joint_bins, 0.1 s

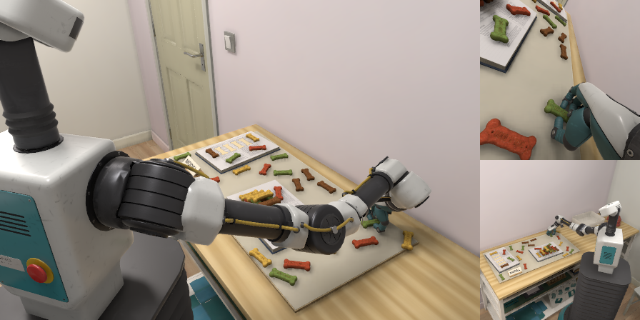R joints 44 41 45 60 -73 -59, 541 -538 4, 0 0 -100, 88 47 0, 7, tips 18 32 105, 18 64 107, 7 43 67, -10 40 60, -21 40 54. Torso joints 320. Base. Camera -358 -457 734, 81 29 -51, 31 -95 -5

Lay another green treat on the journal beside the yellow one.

127 129 131 128 127 130 11 128 128 128 128 128 128 128 129 127 128 128 128 128 128 128 128 128 128 128
